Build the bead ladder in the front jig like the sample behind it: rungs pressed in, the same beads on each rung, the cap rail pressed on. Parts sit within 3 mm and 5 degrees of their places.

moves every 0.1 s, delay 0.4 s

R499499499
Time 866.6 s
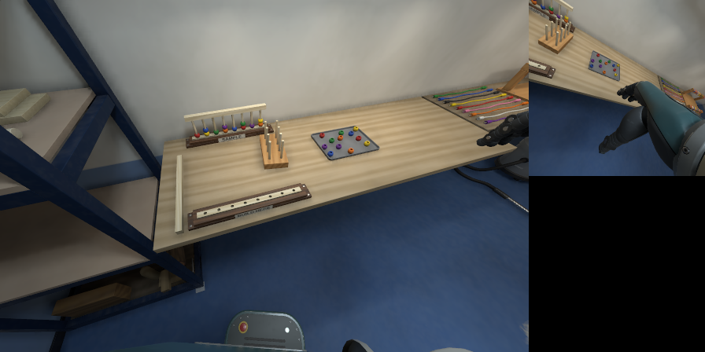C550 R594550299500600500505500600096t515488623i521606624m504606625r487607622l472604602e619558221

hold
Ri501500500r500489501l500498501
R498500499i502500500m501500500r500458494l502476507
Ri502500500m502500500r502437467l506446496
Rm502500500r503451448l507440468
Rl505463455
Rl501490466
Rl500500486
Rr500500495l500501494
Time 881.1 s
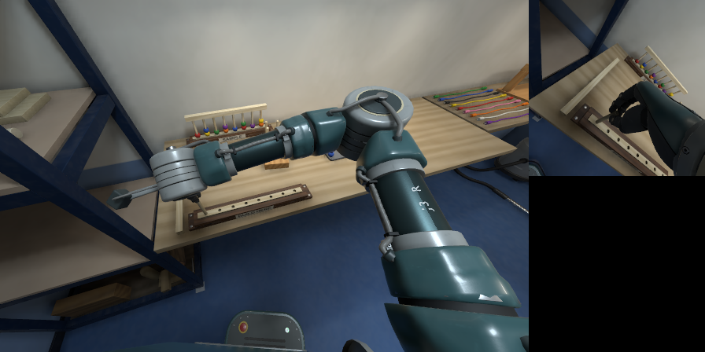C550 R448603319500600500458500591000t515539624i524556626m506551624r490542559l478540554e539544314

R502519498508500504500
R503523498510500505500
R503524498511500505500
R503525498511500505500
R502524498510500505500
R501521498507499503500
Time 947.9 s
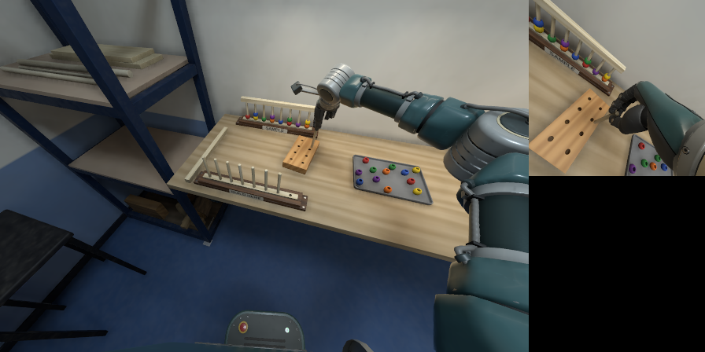C550 R546598392500600501529499596001t515539624i524555626m506555626r490541560l478540554e583545299

R479501449499498500500e511498489
R479501450499497500500e510499490
R480501450499497500500e509499491
R480501450499497500500e505499494
R481501453499497500500e502497496
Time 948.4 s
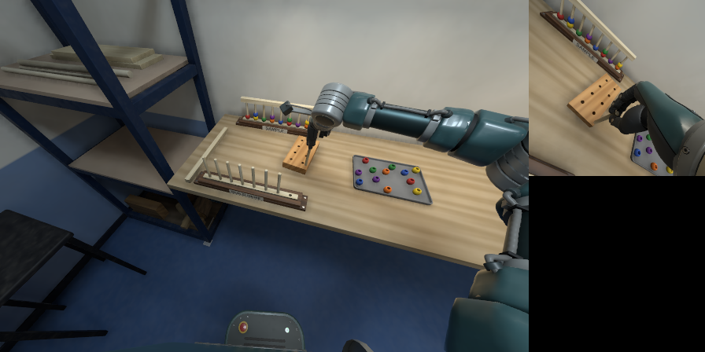C550 R535598366500600501524499597001t515539624i524555626m506555626r490541559l478540554e593543291

R482500459
R486500468499498500500
R490500478
R495501488
hold
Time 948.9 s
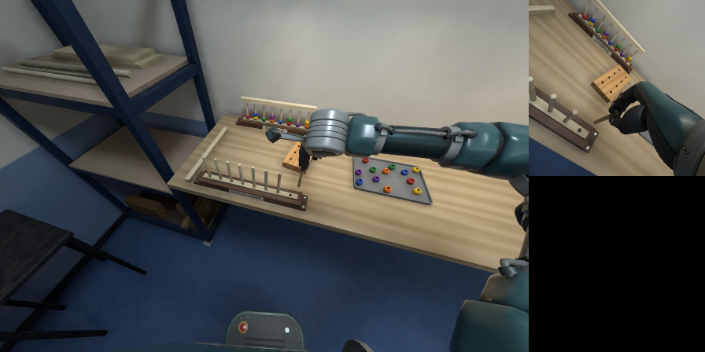C550 R525598341500600501519499598001t515539624i524555626m506555626r490541559l478540554e597541287

hold
hold
R490502505
R483505509
R486506508
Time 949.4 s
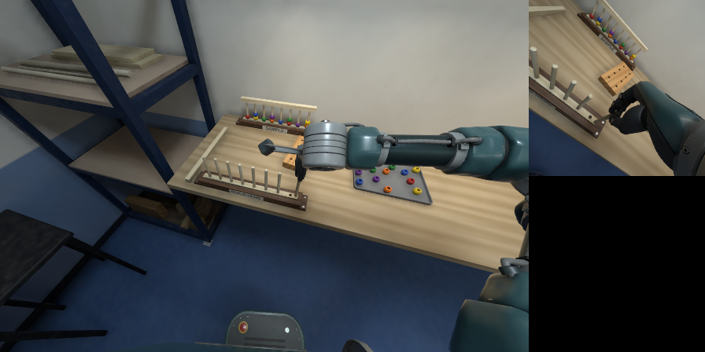C550 R522599334500600500518500598001t515539624i524555626m506555626r490541559l478540554e597541287

R494505502
R500506499
R500507498
R499505499
hold
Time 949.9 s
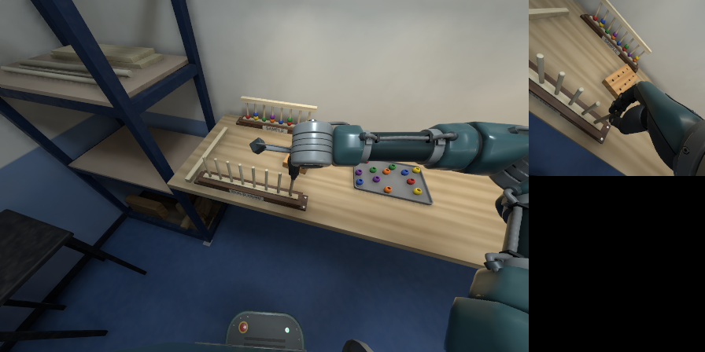C550 R518601337500600499518501598001t515539624i524555626m506555626r490541559l478540554e593542291

Rt499505499
hold
R500504499501500499500
R500511498505500499500
R499519496509500498500
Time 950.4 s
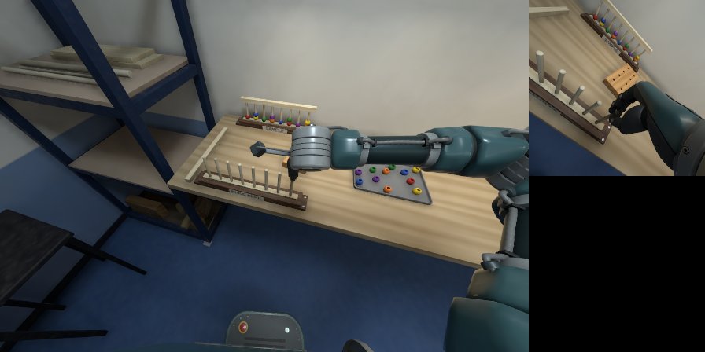C550 R518602337500600500518500598001t515539624i524555626m506555625r490541559l478540554e593543292

R499524495511500498500e500513503
R499524496512499498500t501506498
R499524496512500498500
R499524496511500498500
R499522497507500499500
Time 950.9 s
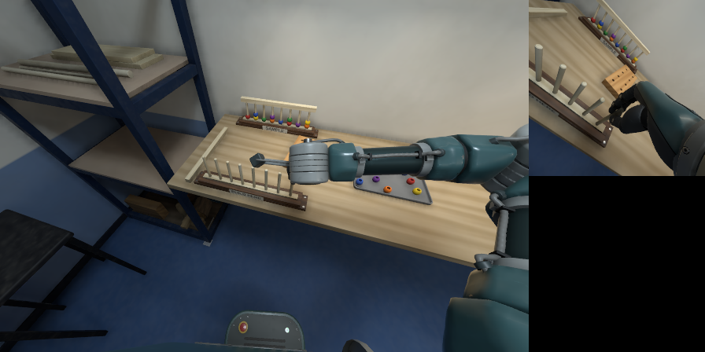C550 R518607337502600509518491598001t514539624i524554626m506554625r490541559l478540554e593545292

R498519498
R498518499
R499519499t501505499i500498499e500507501
R499520499t501502500i500499500m500499500
R499523498t500501500i500501500m500501500
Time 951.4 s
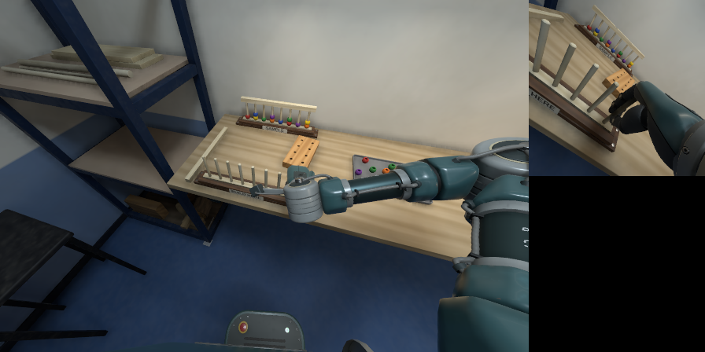C550 R518618336505597525517474595001t514539624i524555626m506554625r490541559l478540554e590555295

R499520499t500500499i500502500
Rt500499499i500503500m500502499
Rt500498499i500504500m500502499
Rt501496500i500506500m500504500r500500501l500500501
Ri500506500m500504500r500499503l501499502
